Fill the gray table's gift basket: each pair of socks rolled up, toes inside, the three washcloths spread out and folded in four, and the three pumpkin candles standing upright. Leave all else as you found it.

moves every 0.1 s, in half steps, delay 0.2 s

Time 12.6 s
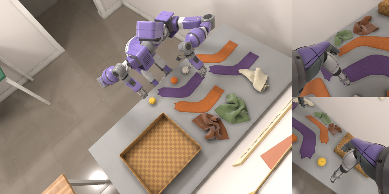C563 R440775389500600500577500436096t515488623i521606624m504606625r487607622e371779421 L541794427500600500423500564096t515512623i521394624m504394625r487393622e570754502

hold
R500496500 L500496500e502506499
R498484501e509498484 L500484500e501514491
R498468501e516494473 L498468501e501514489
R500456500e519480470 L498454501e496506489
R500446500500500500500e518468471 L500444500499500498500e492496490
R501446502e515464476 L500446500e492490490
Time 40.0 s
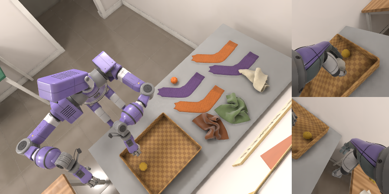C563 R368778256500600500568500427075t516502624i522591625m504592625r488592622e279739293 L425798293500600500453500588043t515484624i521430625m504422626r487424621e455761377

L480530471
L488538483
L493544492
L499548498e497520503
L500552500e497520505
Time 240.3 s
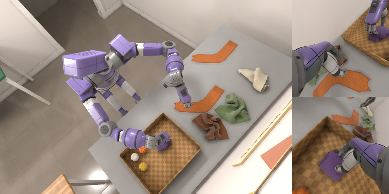C563 R470815310482598487577522560039t515520624i521574625m504574625r488575622e393764322 L513791366500600500455500589047t515484624i521422625m504422625r487422622e496761460

R506502506497500503500t501494500i500506500m500506500r500506500
R508502506497500503500t501498500i500502500m500502500r500502500
R508502506497500505500t500494500i499506500m500506500r500506500
R508500506497500505500t500498500i499502500m500502500r500502500
R508500506497500503500t500493500i500506500m500506500r500506500
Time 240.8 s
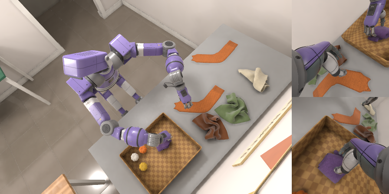C563 R472815311480597484576526559052t515513624i522581625m504581625r487581622e395763324 L513791365500600500455500589047t515484624i521422625m504422625r487422622e496761460

R508502506497500503500t500497500i500502500m500502500r500502500
R506504504497500503500t500493500i500506500m500506500r500506500
R506506504496500506500t500498500i500502500m500502500r500502500
R506514504494500508500t500494500i500506500m500506500r500506500
R503522503493500511500t500497500i500502500m500503500r500503500
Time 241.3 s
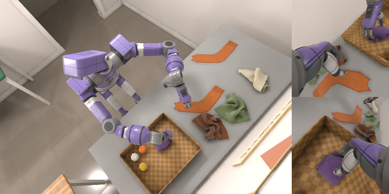C563 R474816312476595481575530559065t515507624i521587626m504587625r487587622e399762326 L513791365500600500455500589047t515484624i521422625m504422625r487422622e496761460

R503526501491500511500t500494500i500506500m500506500r500506500
R500524500491500510500i500504500
R495516497494500506500
R489506491
R485502488499500498500
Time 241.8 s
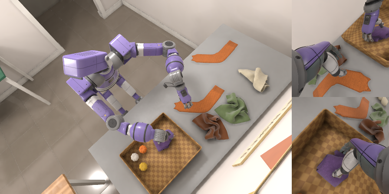C563 R474821313467591475572541556081t515499624i521595626m504595625r487595622e405762331 L513791366500600500455500589047t515484624i521422625m504422625r487422622e496761460

R485502488501500497500
R484502489
R484500489502500499500
R485500486
R485500486501500497500m501500500e482496483
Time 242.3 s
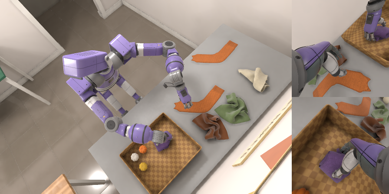C563 R471822310468591475572541556082t515498624i521595626m504595625r487596622e401763328 L513791365500600500455500589047t515484624i521422625m504422625r487422622e496761460

R485502488
R484502489501500497500t500499500m500501500
R484502489503500497500
R482502485503500497500
R482502485503500497500
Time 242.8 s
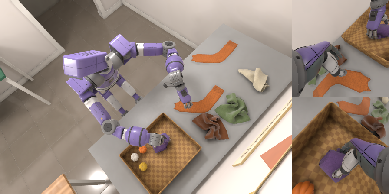C563 R467822307470592475573539556082t515498624i521595626m504595625r487596622e396763324 L513791366500600500455500589047t515484624i521422625m504422625r487422622e496761460

R483502487i500501500r500501500
R484502489504500499500
R483502487503500497500
R480502486503500497500m500500501
R481502487503500497500
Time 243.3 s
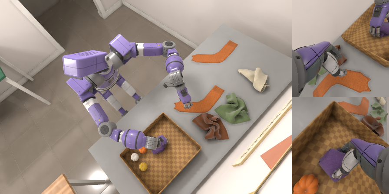C563 R463822304472593478574536557084t515497624i521596626m504596625r487596622e391765321 L513791366500600500455500589047t515484624i521422625m504422625r487422622e496761460

R483502487
R485502486501500497500
hold
hold
hold
